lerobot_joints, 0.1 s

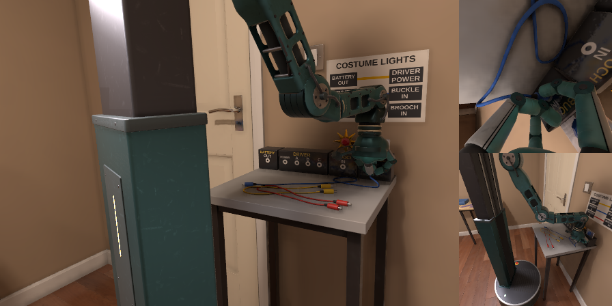R joints -3 23 71 -2 -101 -20, 572 52 20, 51 22 -83, 77 32 55, 21, tips 0 29 104, 13 8 134, -11 6 134. Torso joints 731. Base. Camera -264 -487 273, 52 84 -18, 84 -53 -5
{"j1.pos": -3.3, "j2.pos": 23.3, "j3.pos": 71.3, "j4.pos": -2.1, "j5.pos": -100.7, "j6.pos": -20.0, "grip.pos": 14, "thumb_x.pos": 0.0, "thumb_y.pos": 28.8, "thumb_z.pos": 104.1, "index_x.pos": 13.3, "index_y.pos": 7.7, "index_z.pos": 134.3, "middle_x.pos": -10.7, "middle_y.pos": 6.2, "middle_z.pos": 134.0, "t1.pos": 730.5, "forward.pos": 0.0, "left.pos": 0.0, "turn_left.pos": 0.0}

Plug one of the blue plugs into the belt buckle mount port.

{"j1.pos": -3.5, "j2.pos": 24.4, "j3.pos": 69.5, "j4.pos": -1.5, "j5.pos": -98.1, "j6.pos": -19.9, "grip.pos": 4, "thumb_x.pos": 0.0, "thumb_y.pos": 28.7, "thumb_z.pos": 104.2, "index_x.pos": 4.9, "index_y.pos": 2.8, "index_z.pos": 128.8, "middle_x.pos": -3.4, "middle_y.pos": 1.9, "middle_z.pos": 128.0, "t1.pos": 730.7, "forward.pos": 0.1, "left.pos": 0.0, "turn_left.pos": 0.0}
